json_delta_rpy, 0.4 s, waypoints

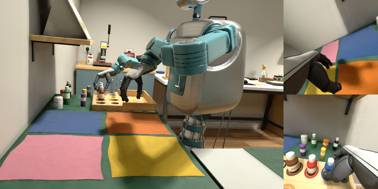R 498 -210 865, 16 45 -88, 94 -34 0, 24, tips 17 27 124, 21 66 125, 4 66 125. L 402 203 930, 0 0 -100, -82 -57 0, 60, tips 15 -10 124, 21 -85 125, 4 -84 125. Base. Camera 570 1006 1131, -24 -94 -22, -97 23 9

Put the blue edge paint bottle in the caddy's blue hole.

{"right": {"position": {"x": 0.2, "y": -1.0, "z": -0.6}, "rotation": {"roll": 0.0, "pitch": 0.1, "yaw": 0.0}, "grip": 0.40, "thumb": {"thumb_x": -0.9, "thumb_y": -9.0, "thumb_z": 0.2}, "index": {"index_x": 0.2, "index_y": 9.0, "index_z": 0.1}, "middle": {"middle_x": 0.0, "middle_y": 8.9, "middle_z": 0.1}}, "left": {"position": {"x": 0.0, "y": -0.5, "z": 0.0}, "rotation": {"roll": 0.0, "pitch": 0.1, "yaw": 0.1}, "thumb": {"thumb_x": 0.1, "thumb_y": 0.4, "thumb_z": -0.1}, "index": {"index_x": 0.0, "index_y": 0.5, "index_z": 0.0}, "middle": {"middle_x": 0.0, "middle_y": 0.2, "middle_z": 0.0}}, "base": {"forward": -0.2, "left": -0.3, "turn_left": 0.0}}
